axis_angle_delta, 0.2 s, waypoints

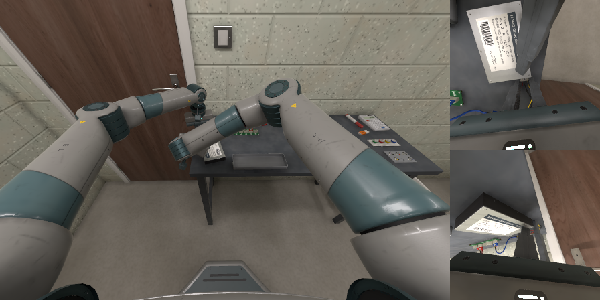R 692 105 44, 78 -14 -61, 39 87 29, 0. L 739 115 15, 0 0 -100, -26 97 0, 22. Camera 132 1 569, 69 -1 -72, -1 -100 0

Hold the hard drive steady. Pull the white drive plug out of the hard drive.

right position: -0.3 -0.1 -1.6; rotation: 0.19 0.98 0.03 2.5
left position: 0.2 1.1 0.0; rotation: 0.20 -0.20 0.96 4.6; gripper: 0.0
